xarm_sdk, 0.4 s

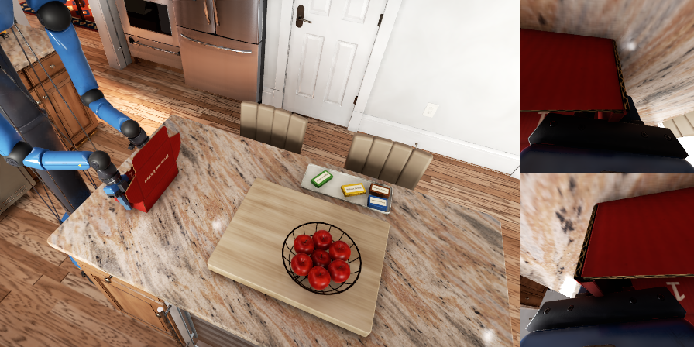R 520 -130 24, 45 -11 -89, -1 99 -13, 24. L 509 121 24, 44 12 -89, 2 99 14, 34. Base. Camera 1285 -668 1123, -23 63 -75, 92 38 4
right.set_servo_cartesian([520.2, -130.3, 24.2, -171.5, 26.3, -175.7])
right.set_gripper_position(219)
left.set_servo_cartesian([508.7, 121.1, 24.3, 171.0, 25.9, 175.0])
left.set_gripper_position(308)
base.move(0.0, 0.0, 0.0)

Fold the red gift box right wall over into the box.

right.set_servo_cartesian([515.7, -130.7, 43.2, -176.2, 26.8, -178.7])
right.set_gripper_position(409)
left.set_servo_cartesian([506.2, 117.0, 42.0, 176.2, 26.5, 177.7])
left.set_gripper_position(407)
